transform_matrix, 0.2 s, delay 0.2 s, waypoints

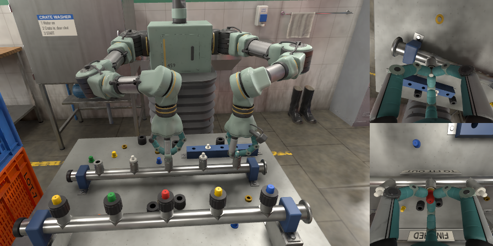R 551 -59 104, 0 0 -100, 50 87 0, 14, tips 0 -17 133, 11 6 133, -14 8 133. L 551 159 94, 0 0 -100, 79 -61 0, 5, tips 0 11 132, 10 -5 132, -9 -5 132. Base. Camera 1141 -34 549, -87 4 -49, 5 100 -1
right matrix: -0.866 0.500 -0.003 0.551 0.500 0.866 0.000 -0.059 0.003 -0.002 -1.000 0.104; gripper: 0.014; thumb: 0.000 -0.017 0.133; index: 0.011 0.006 0.133; middle: -0.014 0.008 0.133
left matrix: 0.612 0.791 0.001 0.551 0.791 -0.612 0.000 0.159 0.000 0.001 -1.000 0.094; gripper: 0.005; thumb: 0.000 0.011 0.132; index: 0.010 -0.005 0.132; middle: -0.009 -0.005 0.132
base: 0.000 0.000 0.000

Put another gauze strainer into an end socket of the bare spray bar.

right matrix: -0.866 0.499 -0.006 0.551 0.499 0.866 0.006 -0.059 0.008 0.003 -1.000 0.104; gripper: 0.019; thumb: 0.000 -0.020 0.133; index: 0.014 0.008 0.133; middle: -0.017 0.009 0.133
left matrix: 0.603 0.798 0.001 0.551 0.798 -0.603 0.001 0.159 0.002 0.000 -1.000 0.093; gripper: 0.010; thumb: 0.000 0.013 0.132; index: 0.012 -0.007 0.132; middle: -0.012 -0.007 0.132
base: 0.000 0.000 -0.001
